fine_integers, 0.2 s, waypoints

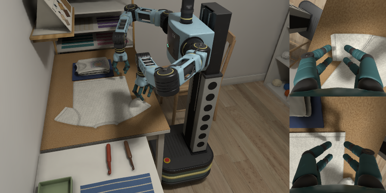R 387 -163 848, 0 0 -100, -100 0 0, 28, tips 19 -22 131, 19 22 131, -19 22 131, -19 -22 131. L 306 118 847, 0 -1 -100, 86 51 -1, 29, tips 19 23 131, 19 -23 131, -19 -23 131, -19 23 131. Base. Camera 533 1155 1640, -18 -78 -60, -98 22 0
38675,-16323,84784,22175,-22235,26,2802,1867,-2216,13093,1857,2206,13097,-1857,2188,13104,-1857,-2150,13094,30642,11797,84742,-15611,-27245,108,2917,1857,2273,13089,1857,-2264,13120,-1857,-2262,13120,-1857,2255,13125,0,0,0

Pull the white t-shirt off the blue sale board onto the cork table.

38557,-16490,82639,22123,-22230,-14,2838,1867,-2197,13110,1857,2249,13078,-1857,2241,13113,-1857,-2187,13102,30800,11755,82619,-15662,-27191,113,2961,1857,2286,13155,1857,-2301,13129,-1857,-2300,13129,-1857,2292,13133,81,6,8
